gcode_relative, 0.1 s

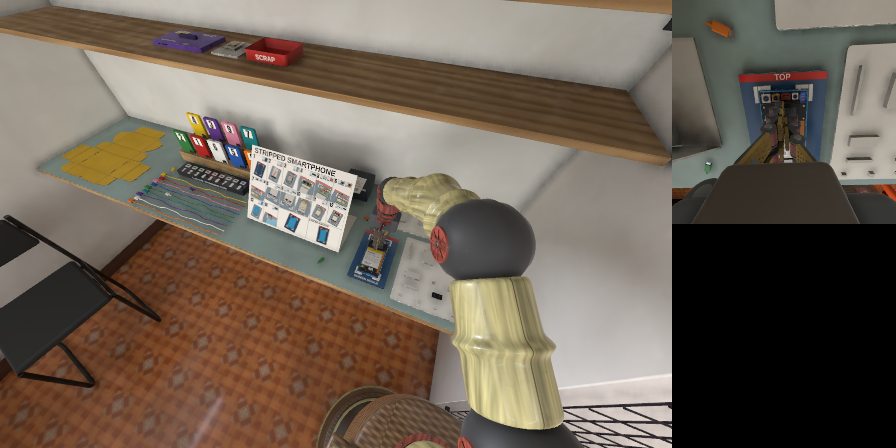R 555 357 836, 1 1 -100, 15 -99 -1, 0. Camera 34 230 1615, 53 32 -79, 52 -86 0

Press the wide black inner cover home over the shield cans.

G91 G1 X-0.2 Y0.3 Z-0.6
